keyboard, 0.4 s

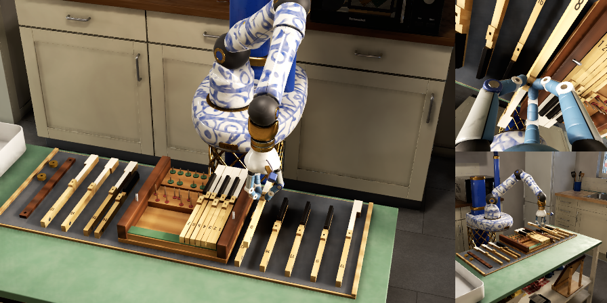R 94 1086 1443, 1 100 -1, -96 1 29, 6, tips 0 -15 146, 5 7 143, -5 7 143. Base. Camera 1197, 0 55 83, 100 -1 0

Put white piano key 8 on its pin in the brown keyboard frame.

> a74 r23 w23 k2 z7
